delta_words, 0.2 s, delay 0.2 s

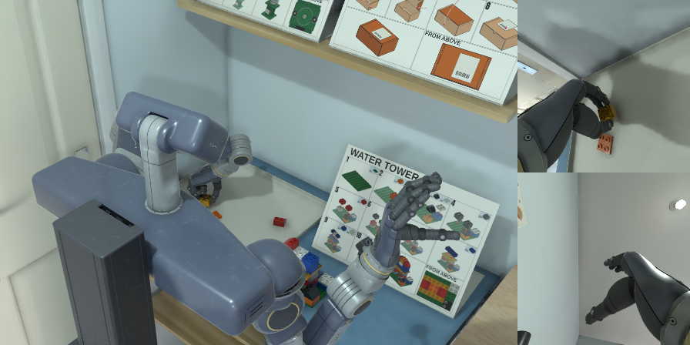R 317 699 883, 91 -42 -7, -40 -90 16, 96, tips 15 -12 123, 21 106 124, 4 106 125, -13 107 122, -28 104 102. L -147 1192 1553, 0 100 1, 93 1 -38, 25, tips 14 -27 124, 24 -67 125, 6 -68 125, -9 -40 59, -21 -40 54. Base. Camera 1229, 0 58 82, 100 -1 0

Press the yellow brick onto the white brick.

R near 1 tipaway 0t500500500i500500500r500500500 L right 37 up 58 near 45 cw 21 close 15t504463483i497520493m499518492r499498497l500499498 B500500500
